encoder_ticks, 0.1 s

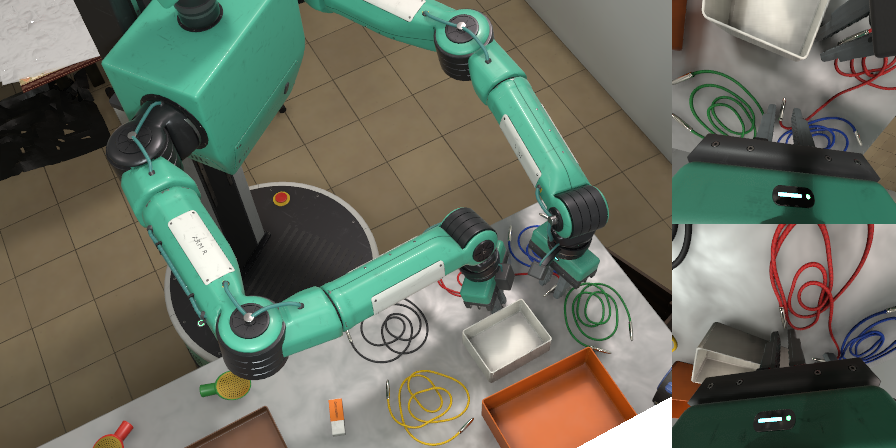R joints 92 34 -97 93 -101 75 -127, 677 -144 14, 26 4 -97, -15 99 0, 12. L joints 92 -7 -102 35 -72 83 -73, 748 -70 13, -6 -13 -99, -92 40 1, 24. Torso joints 564. Camera 915 -834 1443, -34 42 -84, 88 47 -12
3097,2434,946,3111,899,2900,604,12,3093,1974,893,2448,1234,2988,1212,24,564

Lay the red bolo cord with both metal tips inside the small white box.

3096,2432,946,3110,899,2900,605,14,3093,1973,893,2448,1234,2987,1212,24,564
